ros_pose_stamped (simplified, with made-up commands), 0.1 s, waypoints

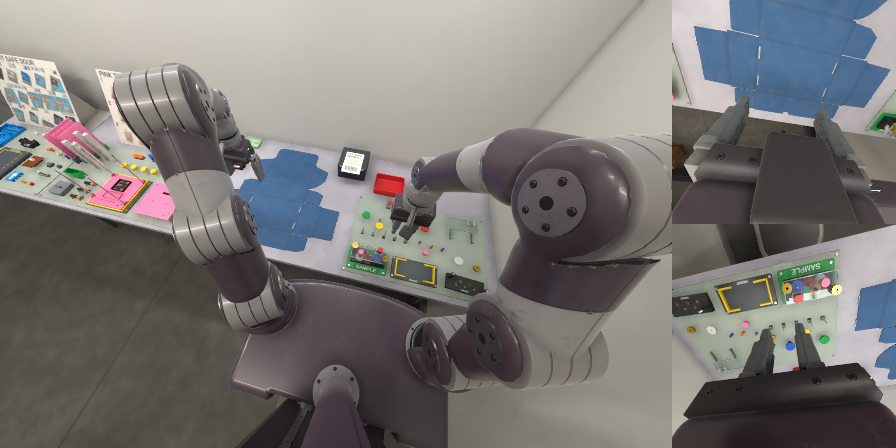R 340 -90 202, 0 1 -100, 2 100 0, 32. L 417 417 213, 0 0 -100, 0 -100 0, 94. Base. Camera 6 18 753, 48 12 -87, 24 -97 0
right_pose: {position: {x: 0.3396, y: -0.0901, z: 0.2016}, orientation: {x: -0.008, y: -1.000, z: -0.003, w: 0.002}}
right_gripper: {position: 0.0317}
left_pose: {position: {x: 0.4168, y: 0.4170, z: 0.2125}, orientation: {x: 1.000, y: 0.000, z: -0.001, w: 0.001}}
left_gripper: {position: 0.0940}
base: {forward: 0.0000, left: 0.0000, turn_left: 0.000}

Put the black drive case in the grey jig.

right_pose: {position: {x: 0.3289, y: -0.1698, z: 0.1809}, orientation: {x: 0.000, y: -1.000, z: 0.000, w: 0.000}}
left_pose: {position: {x: 0.4169, y: 0.4172, z: 0.2122}, orientation: {x: 1.000, y: 0.000, z: -0.001, w: 0.001}}
base: {forward: 0.0001, left: 0.0000, turn_left: 0.001}
